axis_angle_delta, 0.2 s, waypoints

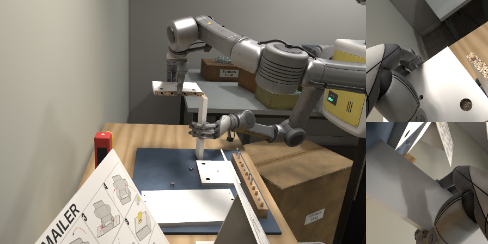R 606 -143 127, 99 -16 4, 16 99 1, 23, tips 15 27 131, 25 72 133, 7 61 133, -10 70 129. L 671 -112 290, 0 -2 -100, -2 100 -2, 104, tips 8 19 128, 25 -122 129, 6 -122 130, -11 -122 126. Base. Camera 805 1023 590, -13 -93 -35, -99 12 6

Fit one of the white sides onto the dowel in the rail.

right position: 0.0 0.1 -0.1; rotation: -0.99 -0.16 -0.05 0.2; gripper: 0.8; thumb: -0.7 3.9 -1.5; index: -0.2 -1.6 -0.4; middle: -0.1 -0.6 -0.2; ring: 0.0 -0.5 -0.1
left position: -0.7 -0.8 1.1; rotation: -0.31 0.64 0.70 0.8; thumb: -0.1 -1.5 0.4; index: 0.0 0.7 0.3; middle: 0.0 0.5 0.1; ring: 0.0 0.3 0.1
base: 0.0 0.0 0.0
